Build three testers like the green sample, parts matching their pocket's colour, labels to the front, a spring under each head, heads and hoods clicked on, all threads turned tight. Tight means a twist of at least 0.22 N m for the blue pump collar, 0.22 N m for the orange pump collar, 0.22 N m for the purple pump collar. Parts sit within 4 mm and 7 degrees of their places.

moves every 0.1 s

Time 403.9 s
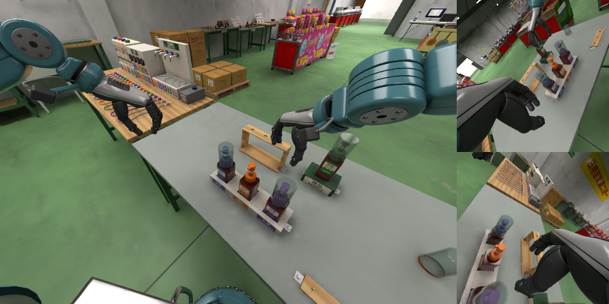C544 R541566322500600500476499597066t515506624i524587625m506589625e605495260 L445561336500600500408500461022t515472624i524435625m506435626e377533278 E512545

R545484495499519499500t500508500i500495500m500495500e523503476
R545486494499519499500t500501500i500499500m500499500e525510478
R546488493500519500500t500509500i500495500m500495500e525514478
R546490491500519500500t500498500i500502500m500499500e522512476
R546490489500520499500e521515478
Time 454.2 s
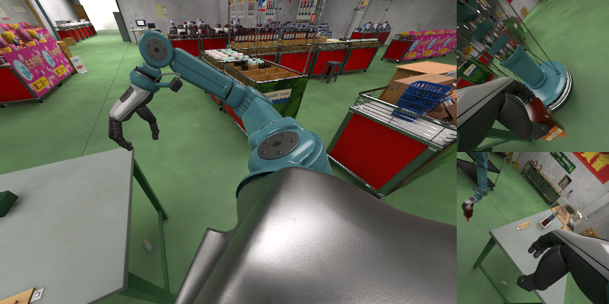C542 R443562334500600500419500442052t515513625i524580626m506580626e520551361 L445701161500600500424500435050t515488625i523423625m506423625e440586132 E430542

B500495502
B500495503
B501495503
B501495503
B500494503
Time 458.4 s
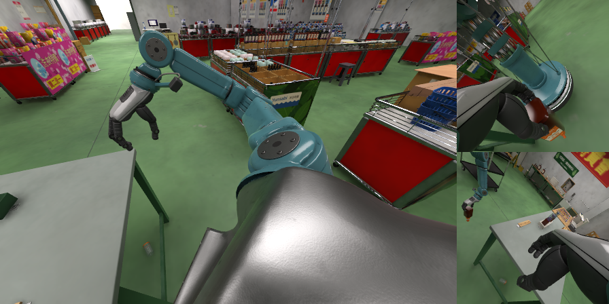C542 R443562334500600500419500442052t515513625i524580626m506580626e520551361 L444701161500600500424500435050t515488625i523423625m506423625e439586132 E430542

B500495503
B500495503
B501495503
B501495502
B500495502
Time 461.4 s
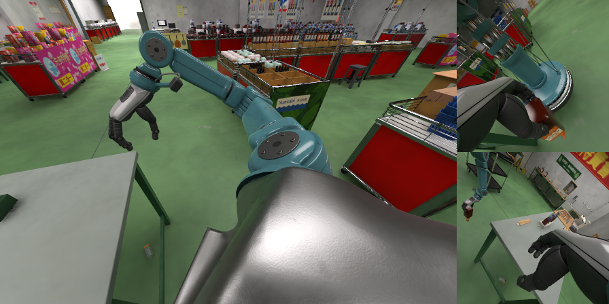C542 R443562334500600500419500442052t515513625i524580626m506580626e520551361 L445701161500600500424500435050t515488625i523423625m506423625e440586132 E430542

hold
hold
B500499501
B500498501
hold
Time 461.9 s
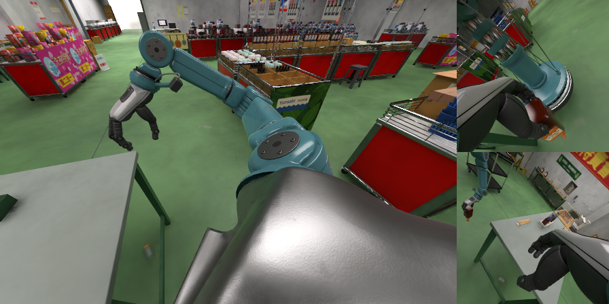C542 R443562334500600500419500442052t515513625i524580626m506580626e520551361 L445701160500600500424500435050t515488625i523423625m506423625e440586132 E430542

B500498501
B500497502
B500497502
B500497502
B500496502
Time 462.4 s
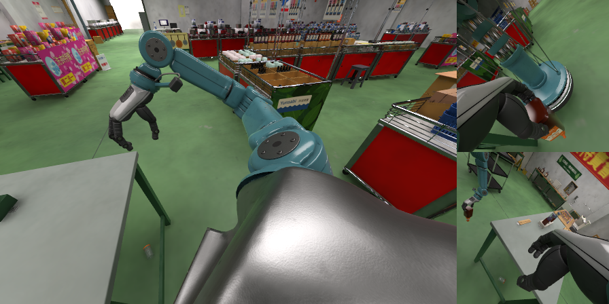C542 R443562334500600500419500442052t515513625i524580626m506580626e520551361 L445701161500600500424500435050t515488625i523423625m506423625e439586132 E430542

B500496502
B500496502
B501496502
B501496502
B500496502
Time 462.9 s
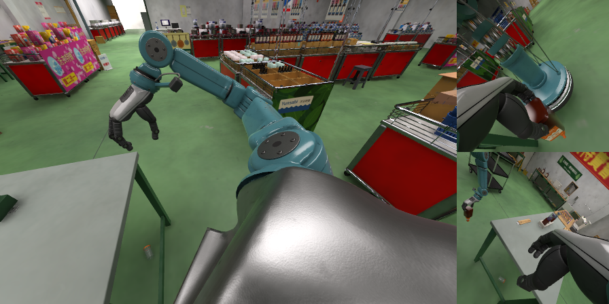C542 R443562334500600500419500442052t515513625i524580626m506580626e520551361 L445701161500600500424500435050t515488625i523423625m506423625e440586132 E430542

B500495502
B500495503
B501495503
B501495503
B500495502
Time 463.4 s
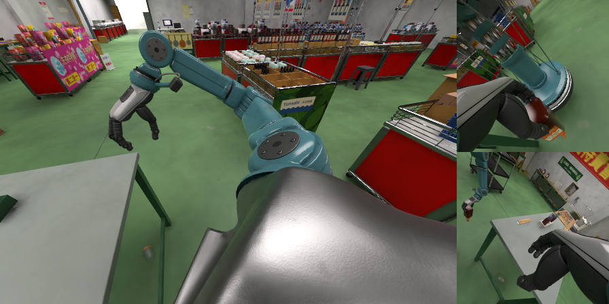C542 R443562334500600500419500442052t515513625i524580626m506580626e520551361 L445701161500600500424500435050t515488625i523423625m506423625e440586132 E430542

B500495502
B500494503
B501494503
B501495503
B500495503
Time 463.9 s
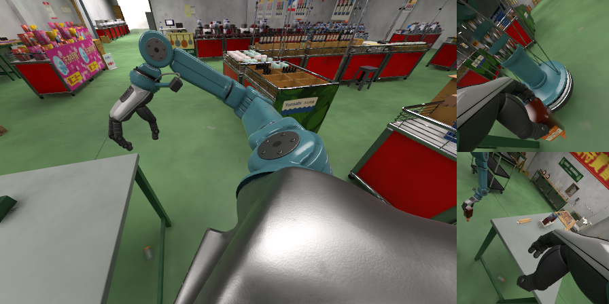C542 R443562334500600500419500442052t515513625i524580626m506580626e520551361 L445701160500600500424500435050t515488625i523423625m506423625e440586132 E430542

B500495503
B500495502
B500495502
B501495503
B501495503
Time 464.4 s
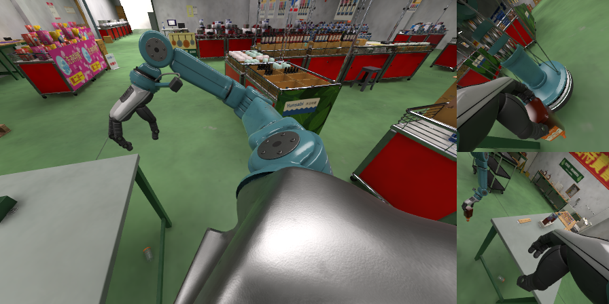C542 R443562334500600500419500442052t515513625i524580626m506580626e520551361 L444701161500600500424500435050t515488625i523423625m506423625e439586132 E430542

B500496502
B500496502
B500496502
B500496502
B501496502
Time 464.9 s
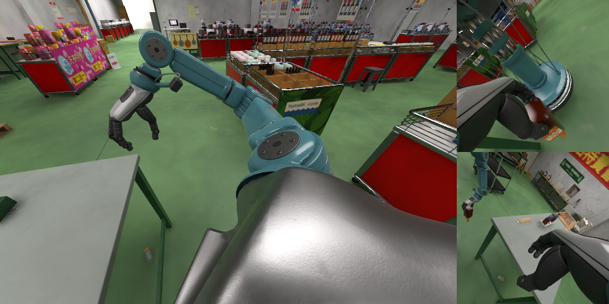C542 R443562334500600500419500442052t515513625i524580626m506580626e520551361 L445701160500600500424500435050t515488625i523423625m506423625e440586132 E430542

B501497502
B500497501
B500497501
hold
B500498501
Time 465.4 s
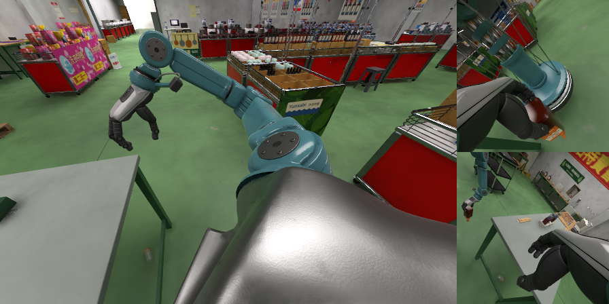C542 R443562334500600500419500442052t515513625i524580626m506580626e520551361 L445701160500600500424500435050t515488625i523423625m506423625e440586132 E430542

hold
B500499501
hold
B500499501
hold
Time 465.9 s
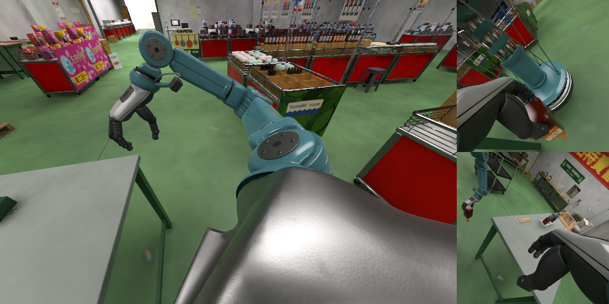C542 R443562334500600500419500442052t515513625i524580626m506580626e520551361 L445701161500600500424500435050t515488625i523423625m506423625e440586132 E430542

hold
B500499500
hold
hold
hold
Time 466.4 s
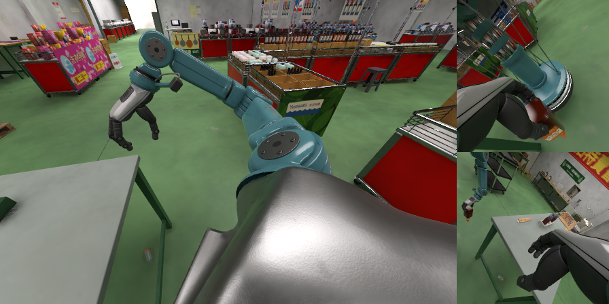C542 R443562334500600500419500442052t515513625i524580626m506580626e520551361 L445701160500600500424500435050t515488625i523423625m506423625e440586132 E430542

B500499501
B500498501
B500498501
B501498501
B501498501
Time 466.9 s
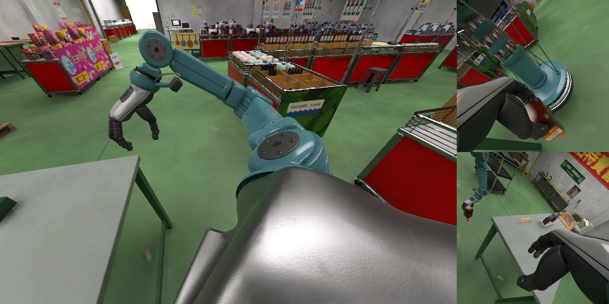C542 R443562334500600500419500442052t515513625i524580626m506580626e520551361 L445701161500600500424500435050t515488625i523423625m506423625e440586132 E430542

B500497501
B500497502
B500496502
B500496502
B500496502
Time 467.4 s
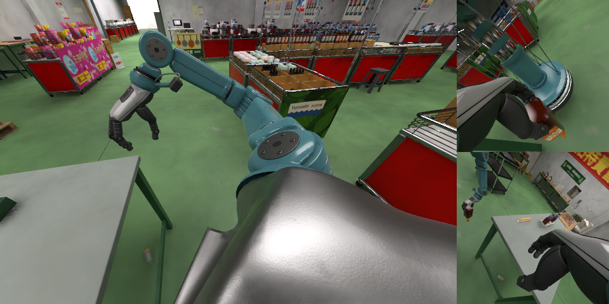C542 R443562334500600500419500442052t515513625i524580626m506580626e520551361 L445701161500600500424500435050t515488625i523423625m506423625e440586132 E430542

B500496502
B501496502
B501496502
B500495503
B500495503
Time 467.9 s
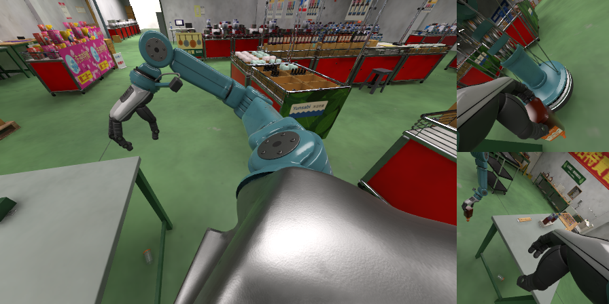C542 R443562334500600500419500442052t515513625i524580626m506580626e521551361 L445701161500600500424500435050t515488625i523423625m506423625e440586132 E430542

B500495503
B501495502
B501495502
B500495503
B500495503
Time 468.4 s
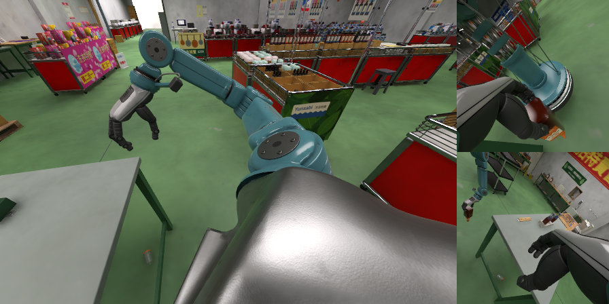C542 R443562334500600500419500442052t515513625i524580626m506580626e520551361 L445701161500600500424500435050t515488625i523423625m506423625e439586132 E430542

B500495503
B501494503
B501494503
B500495502
B500495502
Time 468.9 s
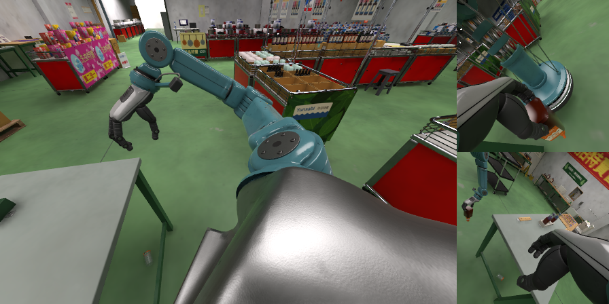C542 R443562334500600500419500442052t515513625i524580626m506580626e520551361 L445701160500600500424500435050t515488625i523423625m506423625e440586132 E430542

B500495503
B500495503
B501495502
B501496502
B500496502
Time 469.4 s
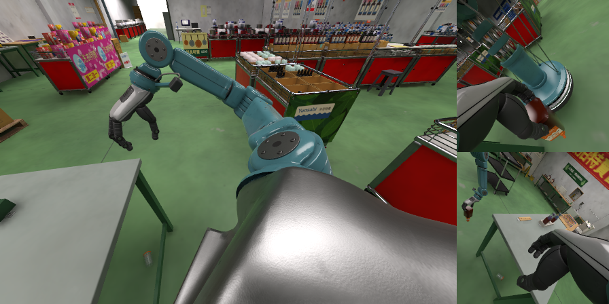C542 R443562334500600500419500442052t515513625i524580626m506580626e520551361 L445701160500600500424500435050t515488625i523423625m506423625e440586132 E430542

B500496502
B500496502
B500496502
B501497502
B501497502
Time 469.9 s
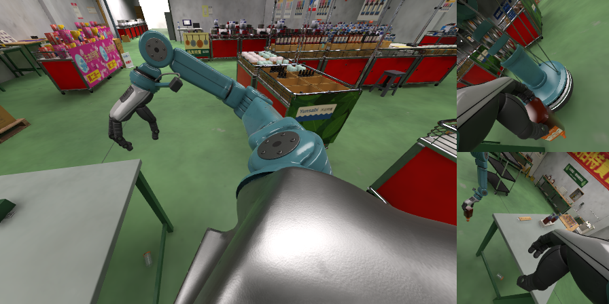C542 R443562334500600500419500442052t515513625i524580626m506580626e520551361 L444701161500600500424500435050t515488625i523423625m506423625e439586132 E430542

hold
B500498501
B500497501
hold
B500499501
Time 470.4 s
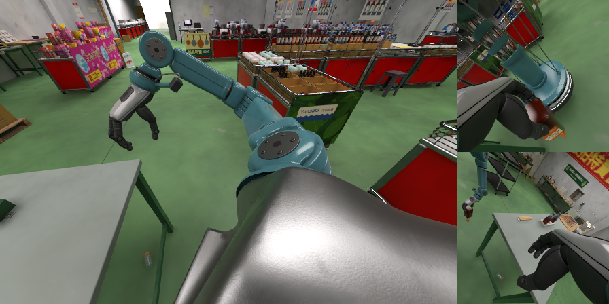C542 R443562334500600500419500442052t515513625i524580626m506580626e520551361 L444701160500600500424500435050t515488625i523423625m506423625e440586132 E430542

hold
B500499501
hold
hold
hold
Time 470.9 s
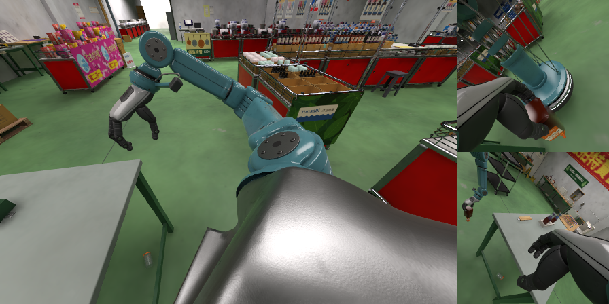C542 R443562334500600500419500442052t515513625i524580626m506580626e520551361 L445701160500600500424500435050t515488625i523423625m506423625e440586132 E430542

hold
B500499500
B500498501
B500498501
B500498501
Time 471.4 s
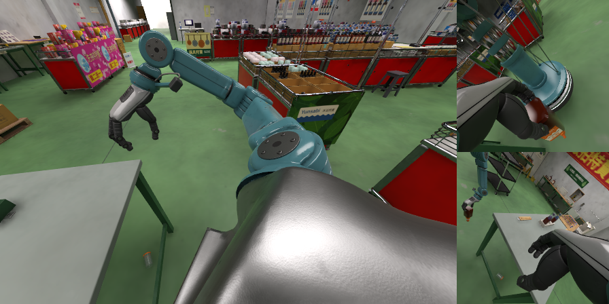C542 R443562334500600500419500442052t515513625i524580626m506580626e520551361 L445701160500600500424500435050t515488625i523423625m506423625e440586132 E430542

B500497501
B500497502
B501497502
B501497502
B500496502
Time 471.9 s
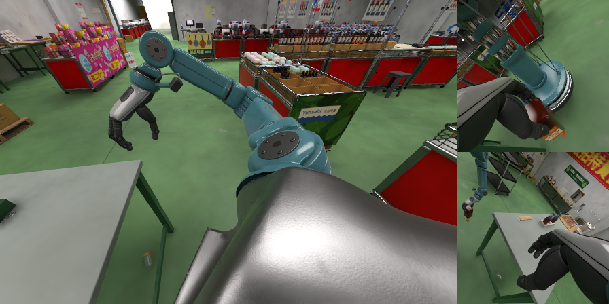C542 R443562334500600500419500442052t515513625i524580626m506580626e521551361 L445701161500600500424500435050t515488625i523423625m506423625e440586132 E430542

B500496502
B500496502
B500496502
B500495502
B501495502
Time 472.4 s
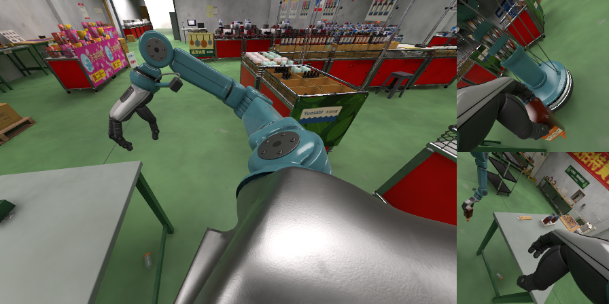C542 R443562334500600500419500442052t515513625i524580626m506580626e520551361 L444701161500600500424500435050t515488625i523423625m506423625e439586132 E430542

B501495503
B500495503
B500495503
B500495503
B501495503
